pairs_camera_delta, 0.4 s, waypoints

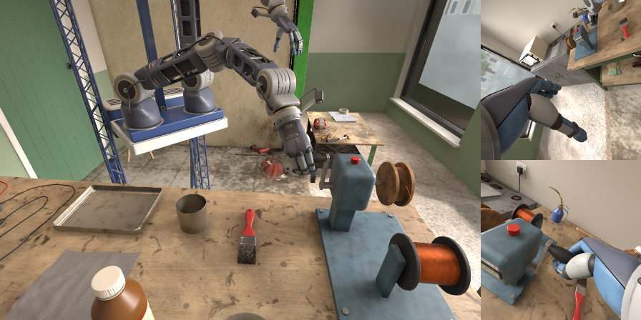R 162 21 559, 43 80 41, -12 51 -85, 0, tips 13 42 101, 15 47 106, 3 38 103, -11 38 102. L 167 -408 910, 1 86 51, -62 -39 68, 81, tips 13 10 103, 18 -89 104, 3 -89 105, -11 -90 102. Camera 484, -1 -86 -51

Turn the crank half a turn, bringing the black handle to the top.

R: position x=+2 y=-3 z=+4 rotation rx=-0.1 ry=+0.0 rz=+0.1 thumb thumb_x=+2 thumb_y=+12 thumb_z=-6 index index_x=+2 index_y=-17 index_z=-7 middle middle_x=+0 middle_y=-1 middle_z=-1 ring ring_x=+0 ring_y=+0 ring_z=+0 | L: position x=+0 y=+0 z=+0 rotation rx=+0.0 ry=+0.1 rz=+0.0
